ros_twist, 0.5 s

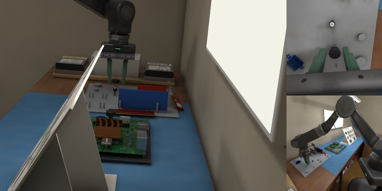R 704 3 806, 0 -1 -100, -84 55 0, 36. Base. Camera -111 -1315 1171, 56 79 -26, 83 -56 7

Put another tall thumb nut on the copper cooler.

twist: {linear: {x: 0.000, y: 0.001, z: 0.000}, angular: {x: 0.02, y: 0.00, z: 0.00}}
gripper: {position: 0.009}
cmd_vel: {linear: {x: 0.000, y: 0.000}, angular: {z: 0.000}}
